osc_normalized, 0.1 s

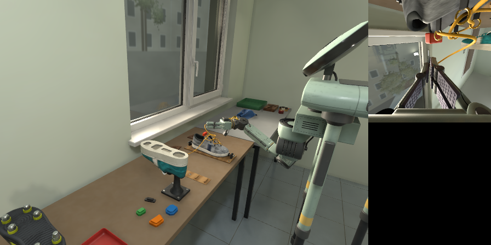R 752 -227 949, 71 70 1, -70 71 2, 1. Base. Camera 159 1002 1439, 51 -79 -33, -83 -55 3

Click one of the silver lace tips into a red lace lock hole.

[0.002, 0.006, -0.003, 0.000, 0.000, 0.000, 1.00, 0.000, 0.000, 0.000]
